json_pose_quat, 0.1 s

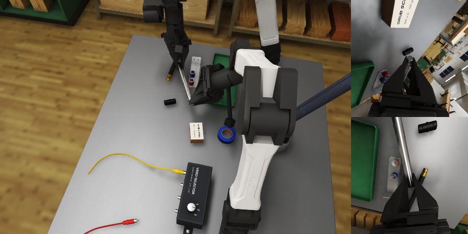R 354 -136 71, -14 21 -97, 85 52 -1, 15. L 267 -6 68, 75 8 -65, 58 39 72, 12. Camera 163 489 787, 17 -50 -85, -95 -31 0
{"right": {"position": [0.354, -0.136, 0.071], "rotation": [0.112, -0.486, -0.865, -0.060], "gripper": 0.015}, "left": {"position": [0.267, -0.006, 0.068], "rotation": [0.324, 0.487, 0.768, 0.261], "gripper": 0.012}}

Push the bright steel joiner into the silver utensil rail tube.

{"right": {"rotation": [0.112, -0.486, -0.864, -0.060], "gripper": 0.005}, "left": {"position": [0.268, -0.007, 0.068], "rotation": [0.324, 0.487, 0.768, 0.262], "gripper": 0.002}}
